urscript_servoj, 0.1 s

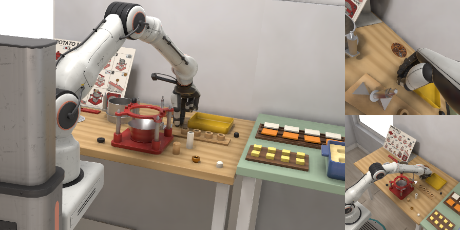R joints 23 48 74 23 31 -54, 800 -234 21, 0 0 -100, 100 0 0, 8, tips 22 51 176, 34 80 178, 8 81 178, -14 57 88, -30 57 79. Torso joints 486. Base. Camera -944 -441 596, 95 13 -30, 16 -98 8
servoj([0.3976, 0.8308, 1.2923, 0.3965, 0.5458, -0.9486])
rq_move(239)
set_thumb([0.022, 0.051, 0.176])
set_index([0.034, 0.080, 0.178])
set_middle([0.008, 0.081, 0.178])
set_ring([-0.014, 0.057, 0.088])
set_little([-0.030, 0.057, 0.079])
set_torso([0.486])
set_base([0.000, 0.000, 0.0000])

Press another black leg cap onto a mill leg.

rq_move(255)
set_thumb([0.024, 0.075, 0.167])
set_index([0.031, 0.069, 0.174])
set_middle([0.008, 0.070, 0.172])
set_ring([-0.014, 0.058, 0.084])
set_little([-0.029, 0.058, 0.077])
